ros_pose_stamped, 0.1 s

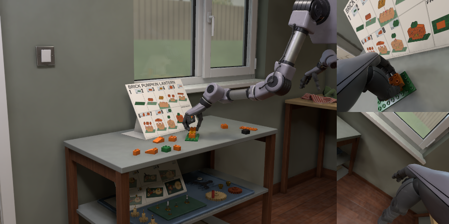R 365 -428 198, 0 0 -100, 100 0 0, 96, tips 15 -12 123, 26 105 124, 5 106 125, -16 106 122, -40 102 103. L 481 479 44, 1 0 -100, -76 -64 -1, 25, tips 15 -27 124, 22 -67 125, 5 -67 125, -12 -43 56, -28 -40 51. Base. Camera -871 1781 477, 75 -63 -18, -64 -77 0
right_pose: {position: {x: 0.3648, y: -0.4280, z: 0.1978}, orientation: {x: 0.707, y: 0.707, z: 0.000, w: 0.000}}
right_gripper: {position: 0.0960}
right_thumb: {thumb_x: 0.0150, thumb_y: -0.0120, thumb_z: 0.1231}
right_index: {index_x: 0.0259, index_y: 0.1054, index_z: 0.1244}
right_middle: {middle_x: 0.0050, middle_y: 0.1063, middle_z: 0.1253}
right_ring: {ring_x: -0.0161, ring_y: 0.1062, ring_z: 0.1217}
right_little: {little_x: -0.0397, little_y: 0.1020, little_z: 0.1032}
left_pose: {position: {x: 0.4811, y: 0.4789, z: 0.0441}, orientation: {x: -0.907, y: 0.421, z: -0.002, w: 0.003}}
left_gripper: {position: 0.0249}
left_thumb: {thumb_x: 0.0148, thumb_y: -0.0270, thumb_z: 0.1239}
left_index: {index_x: 0.0223, index_y: -0.0670, index_z: 0.1251}
left_middle: {middle_x: 0.0050, middle_y: -0.0668, middle_z: 0.1248}
left_ring: {ring_x: -0.0118, ring_y: -0.0427, ring_z: 0.0563}
left_little: {little_x: -0.0277, little_y: -0.0401, little_z: 0.0506}
base: {forward: 0.0000, left: 0.0000, turn_left: 0.000}

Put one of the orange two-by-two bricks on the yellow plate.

right_pose: {position: {x: 0.3644, y: -0.4283, z: 0.1978}, orientation: {x: 0.707, y: 0.707, z: 0.000, w: 0.000}}
left_pose: {position: {x: 0.4771, y: 0.4763, z: 0.0352}, orientation: {x: -0.907, y: 0.421, z: -0.001, w: 0.001}}
left_gripper: {position: 0.0100}
left_thumb: {thumb_x: 0.0202, thumb_y: -0.0672, thumb_z: 0.1046}
left_index: {index_x: 0.0203, index_y: -0.0452, index_z: 0.1172}
left_middle: {middle_x: 0.0050, middle_y: -0.0465, middle_z: 0.1151}
left_ring: {ring_x: -0.0118, ring_y: -0.0427, ring_z: 0.0564}
left_little: {little_x: -0.0275, little_y: -0.0399, little_z: 0.0510}
base: {forward: -0.0001, left: 0.0003, turn_left: 0.000}
